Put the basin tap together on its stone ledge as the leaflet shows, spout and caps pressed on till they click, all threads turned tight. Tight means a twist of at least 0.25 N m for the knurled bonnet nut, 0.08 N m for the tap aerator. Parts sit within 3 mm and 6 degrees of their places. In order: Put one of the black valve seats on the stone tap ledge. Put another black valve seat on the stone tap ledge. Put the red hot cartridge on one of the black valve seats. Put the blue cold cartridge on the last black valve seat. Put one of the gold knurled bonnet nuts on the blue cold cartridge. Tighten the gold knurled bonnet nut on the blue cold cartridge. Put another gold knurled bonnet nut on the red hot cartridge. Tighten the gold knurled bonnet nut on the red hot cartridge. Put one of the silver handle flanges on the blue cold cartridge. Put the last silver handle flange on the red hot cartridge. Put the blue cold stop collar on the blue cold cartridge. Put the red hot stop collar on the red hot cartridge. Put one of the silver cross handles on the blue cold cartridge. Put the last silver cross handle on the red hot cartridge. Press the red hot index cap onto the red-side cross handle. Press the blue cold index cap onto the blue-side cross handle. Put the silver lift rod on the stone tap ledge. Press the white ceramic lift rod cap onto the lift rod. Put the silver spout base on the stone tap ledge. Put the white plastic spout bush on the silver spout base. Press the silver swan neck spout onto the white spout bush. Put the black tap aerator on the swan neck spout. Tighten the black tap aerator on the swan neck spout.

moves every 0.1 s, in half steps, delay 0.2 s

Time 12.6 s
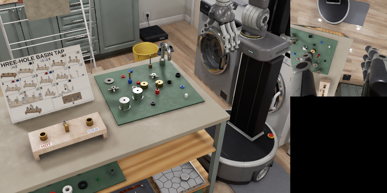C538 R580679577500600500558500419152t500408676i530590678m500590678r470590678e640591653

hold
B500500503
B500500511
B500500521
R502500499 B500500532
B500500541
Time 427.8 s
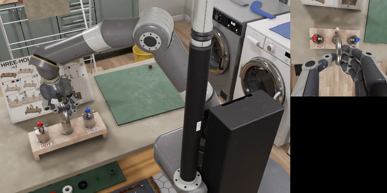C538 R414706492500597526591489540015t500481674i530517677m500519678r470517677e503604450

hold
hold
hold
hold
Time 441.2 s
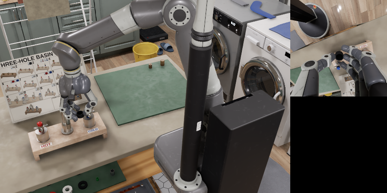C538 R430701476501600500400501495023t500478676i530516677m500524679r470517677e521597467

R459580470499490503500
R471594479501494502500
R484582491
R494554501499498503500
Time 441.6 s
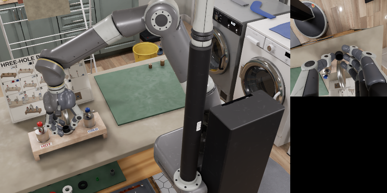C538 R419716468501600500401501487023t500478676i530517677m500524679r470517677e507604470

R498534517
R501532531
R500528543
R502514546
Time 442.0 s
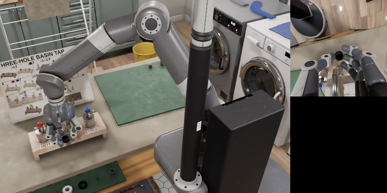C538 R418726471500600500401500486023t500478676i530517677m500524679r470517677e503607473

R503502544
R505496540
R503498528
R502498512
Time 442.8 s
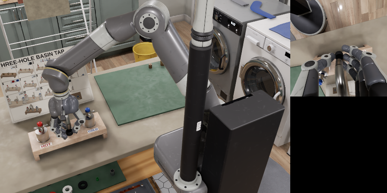C538 R419728482500600500401500486023t500478676i530517677m500524679r470517677e503608477

R502498517
R502498517
hold
R501500502
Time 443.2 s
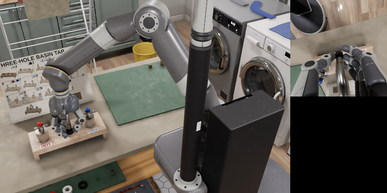C538 R419728485500600500401500486023t500478676i530517677m500524679r470517677e504608478

hold
hold
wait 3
R499496503498500501500
R497492504
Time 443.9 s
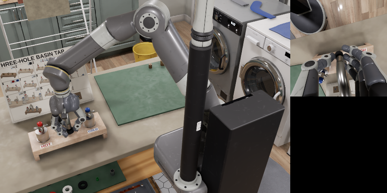C538 R419728485500600500401500486023t500478676i530517677m500524679r470517677e504608478

R496490502498500501500
R497492499
hold
R500498500
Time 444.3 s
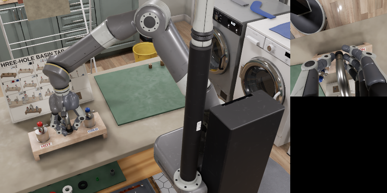C538 R418726485499600499401499486023t500478676i530517677m500524679r470517677e504608479

R500498500
R502498499
hold
hold
R501500502
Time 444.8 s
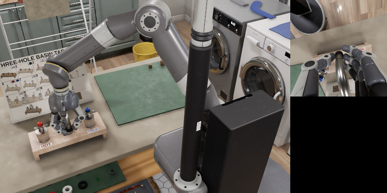C538 R419726485499600499401499486023t500478676i530517677m500524679r470517677e505607479

R499500503
hold
hold
R500498500
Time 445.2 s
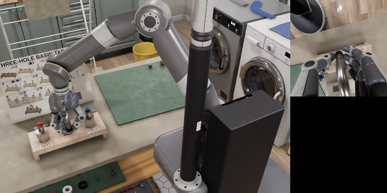C538 R418726486499600499401499486023t500478676i530517677m500524679r470517677e504608479

R500496500
R500496500
hold
hold
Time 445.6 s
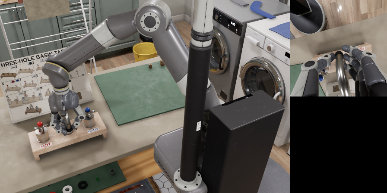C538 R418725486499600499401499486023t500478676i530517677m500524679r470517677e505607479

R502496499m500493498
R502494499
hold
R500496500500496500500
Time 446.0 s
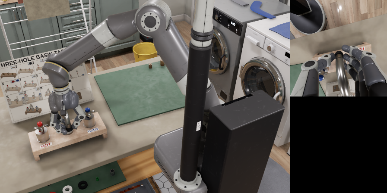C538 R418725485499600499401499486023t500478676i530517677m500524679r470517677e505607478

R501498502500480500500
R501498502500458500500
R499498503500436500500
R498498501500422500500
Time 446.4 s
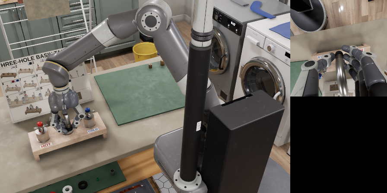C538 R418724485499600499405499470023t500478676i530517677m500524679r470517677e505607480

R498498501500418500500
R498500501500418500500
R498500501500418500500i500501500r500501500
R498498501500418500500
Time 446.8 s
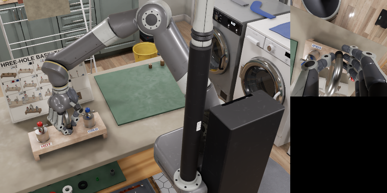C538 R418724486500600498440499420023t500477676i530517677m500524679r470517677e505609484

R497498499500430500500
R497500499500448500500
R499504498500472500500t500505498
R500506500i500499500
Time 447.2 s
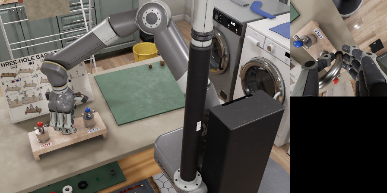C538 R418724486501600499489499401023t500477676i530518677m500524679r470518677e505610488

Rr500499500
Rt500506498
Rt500507498i500499500m500492498
Rr500499500
hold
R499504498t500506498
Rt500504499m500494499
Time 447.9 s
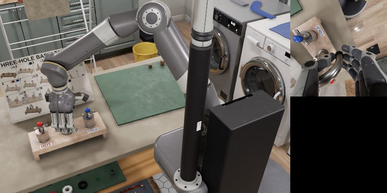C538 R418725486501600499493499400023t500478676i530517677m500524679r470517677e505611488

Rt500501500m500498500
Rt500499500i500501500m500501500r500501500
Rt500498500i500503500m500502500r500503500
Rt500497500i500504500m500503500r500504500
R500502500500500500500t500496500i500505500m500504500r500505500
Rt500495500i500507501m500502500r500506501
Rt500495500m500501499r500506501
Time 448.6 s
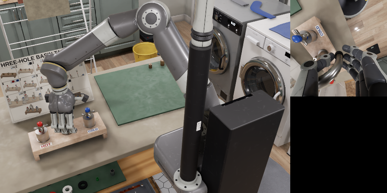C538 R418725486501600499493499400029t500474676i530520677m500527679r470521677e505611488

Rt500497500i500504501m500499499
Rt500499500
Ri500502500
hold
Rr500501500
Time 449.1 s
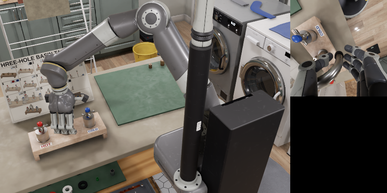C538 R418725486501600499492499400034t500470676i530527678m500527678r470527678e505611488

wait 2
R502500499500536500500t500503499i500499500m500498499r500499500
R504502500503574501500t500506498i500497499m500497499r500498499
R504502500503592501500t500502500i500499500m500499500r500499500
R504500498501600502500t500503500i500498500m500498500r500498500
R502500499500604500500t500498501i500500501m500500501r500500501
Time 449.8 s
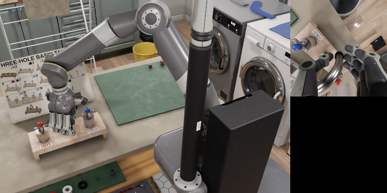C538 R418726486500600500457500410029t500473675i530526678m500526678r470526677e505609484

R501500497500604500500t500501500i500497500m500498500r500498500
R501500497500596500500t500501500i500499500m500499500r500499500
R502500499500584500500t500505499i500498499m500497499r500498499
R503498501500550500500t500507498i500497499m500496499r500497499
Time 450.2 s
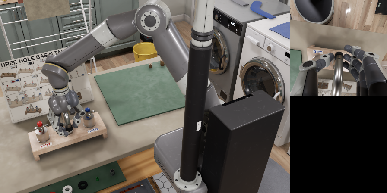C538 R418726485500600500406500467028t500474676i530524678m500525678r470525678e504608479

R503500501500512500500t500507498
R500500500500476500500i500497500m500495499r500497500
R500500500500446500500m500494499
R499500503500422500500t500505499i500498500r500498500
